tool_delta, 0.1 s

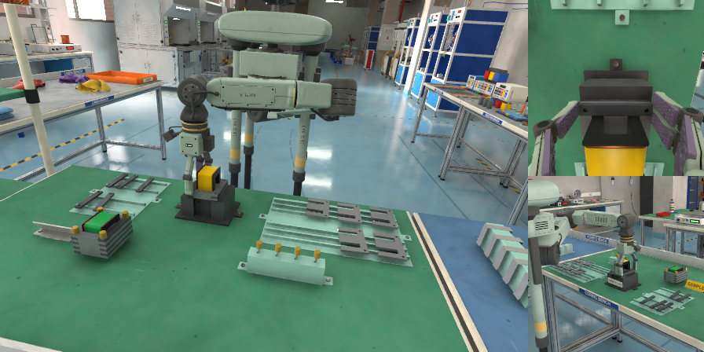R -161 384 768, 0 100 0, 18 0 98, 95. Base. Camera 466, 2 42 91, 100 -6 0

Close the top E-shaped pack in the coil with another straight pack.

R500500500500500500515
